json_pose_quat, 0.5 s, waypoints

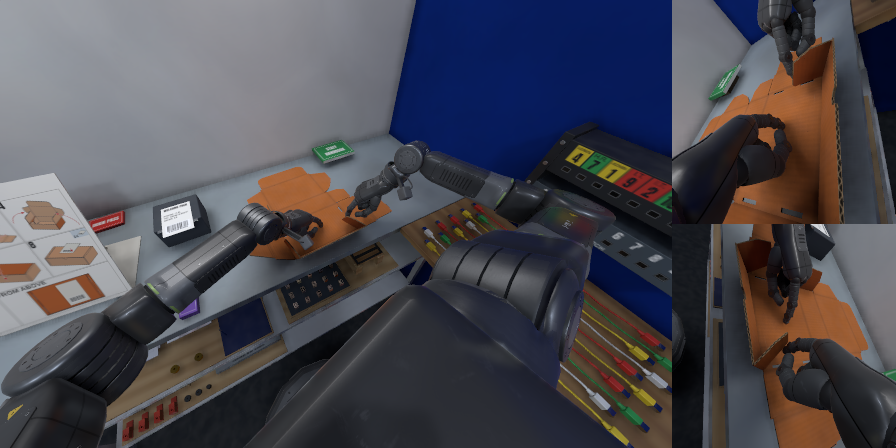R 330 -442 892, -10 -8 -99, 77 63 -12, 0, tips 32 78 95, 29 111 121, 5 40 64, -10 37 59, -22 38 54. L 410 -260 854, 1 -8 -100, -33 94 -8, 0, tips 33 -78 95, 29 -112 121, 6 -40 64, -10 -38 59, -22 -38 55. Base. Head -42 49. Camera 59 -55 1403, 47 -44 -77, -67 -74 1
{"right": {"position": [0.330, -0.442, 0.892], "rotation": [0.027, -0.428, -0.902, 0.056], "gripper": 0.000, "thumb": [0.032, 0.078, 0.095], "index": [0.029, 0.111, 0.121], "middle": [0.005, 0.040, 0.064], "ring": [-0.010, 0.037, 0.059], "little": [-0.022, 0.038, 0.054]}, "left": {"position": [0.410, -0.260, 0.854], "rotation": [0.000, 0.170, -0.985, 0.039], "gripper": 0.000, "thumb": [0.033, -0.078, 0.095], "index": [0.029, -0.112, 0.121], "middle": [0.006, -0.040, 0.064], "ring": [-0.010, -0.038, 0.059], "little": [-0.022, -0.038, 0.055]}, "base": [0.000, 0.000, 0.000], "head": [-0.734, 0.856]}

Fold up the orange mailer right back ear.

{"right": {"position": [0.363, -0.526, 0.882], "rotation": [-0.009, -0.425, -0.905, -0.024], "thumb": [0.032, 0.077, 0.096], "ring": [-0.010, 0.038, 0.059]}, "left": {"position": [0.408, -0.253, 0.837], "rotation": [-0.004, 0.168, -0.986, 0.002], "thumb": [0.033, -0.079, 0.094], "index": [0.026, -0.081, 0.127], "ring": [-0.009, -0.037, 0.059], "little": [-0.022, -0.038, 0.056]}, "base": [0.000, 0.000, -0.001], "head": [-0.730, 0.856]}
